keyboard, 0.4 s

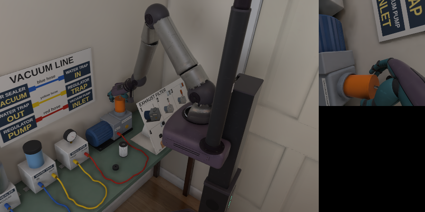R -172 803 1282, 3 87 49, -100 0 7, 62, tips 15 9 125, 24 87 126, 6 86 125, -10 40 66, -21 39 59. Base. Camera 1015, 3 54 84, 100 -6 0

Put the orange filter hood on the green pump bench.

> f2 w1 x13 thumb 0 2 0 index 0 -8 0 middle 0 -4 0
